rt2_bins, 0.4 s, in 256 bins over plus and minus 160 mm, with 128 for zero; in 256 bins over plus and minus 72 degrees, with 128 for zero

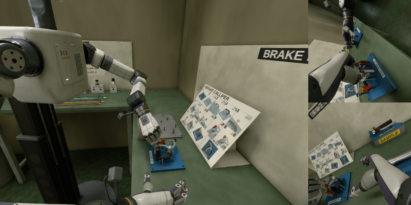R 538 -264 84, 18 91 -36, 98 -20 0, 96, tips 15 -12 123, 21 106 124, 4 106 125, -13 107 122, -28 104 102. L 502 -76 73, 51 4 -86, -18 98 -6, 0, tips 16 -36 124, 17 -57 126, 7 -45 63, -10 -43 56, -22 -42 51. Base. Camera 520 -575 474, -6 93 -37, 100 8 2

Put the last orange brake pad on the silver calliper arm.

0 128 128 128 128 128 128 0 128 128 128 128 128 128 128 128 128 128 128 128 128 128 128 129 126 128 128 128 128 255 128 128 128 128 128 128 128 128 128 128 128 128 128 128 128 128 128 128
